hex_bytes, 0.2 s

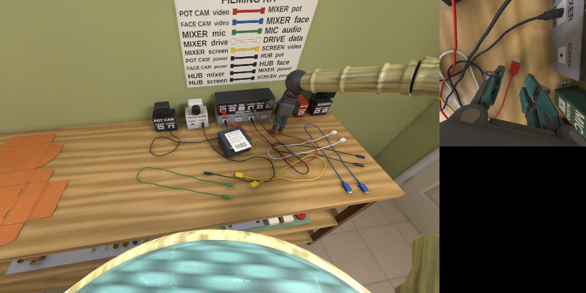R 286 580 659, -7 100 2, 31 0 95, 42. Base. Head 3 48. Camera 637, 0 75 67, 100 0 0

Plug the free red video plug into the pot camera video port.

7DF7EB9297E280883AA0D800800800800800
